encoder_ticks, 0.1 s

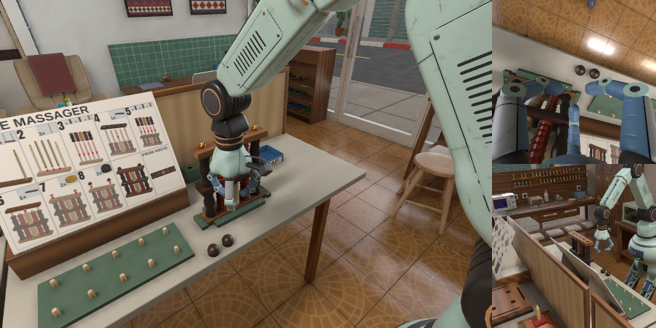R joints -9 18 109 -2 46 -69, 435 71 966, -1 -1 -100, 18 98 -1, 37, tips 0 -27 132, 23 13 132, -23 14 132. Torso joints 268. Base. Camera 31 322 1360, 69 -50 -53, -59 -80 -2
1943,2250,3285,2021,2570,1268,37,0,-27,132,23,13,132,-23,14,132,268,0,0,2048

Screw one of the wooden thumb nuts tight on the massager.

1918,2322,3285,2011,2498,1138,37,0,-26,132,23,13,132,-24,13,132,268,0,0,2048
